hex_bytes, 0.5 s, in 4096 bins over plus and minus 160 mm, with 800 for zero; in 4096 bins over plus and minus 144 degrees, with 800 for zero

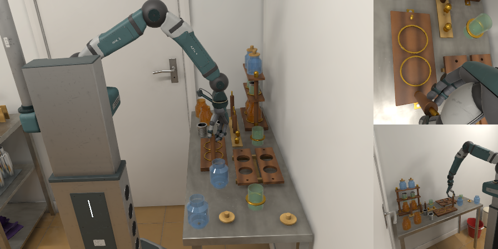R 53 689 1294, -46 80 -39, 61 60 51, 26, tips 15 26 124, 24 67 125, 7 67 125. Base. Camera 847, -4 43 90, 100 9 0

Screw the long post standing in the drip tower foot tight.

7E87F48087FF9D4A70E908038607E47F67CE7F57F37CF7EF800800800
